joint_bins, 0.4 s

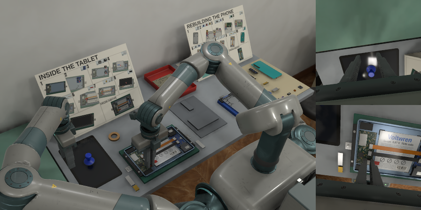R joints 108 0 -98 110 -76 77 -74, 422 117 32, 0 0 -100, 0 -100 0, 9. L joints 124 54 -123 103 -73 82 -48, 581 373 70, 0 0 -100, 100 0 0, 50. Torso joints 500. Camera -208 574 1022, 59 -46 -66, -59 -81 3

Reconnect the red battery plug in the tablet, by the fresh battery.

127 128 128 128 127 128 128 10 128 128 128 127 128 128 127 101 128
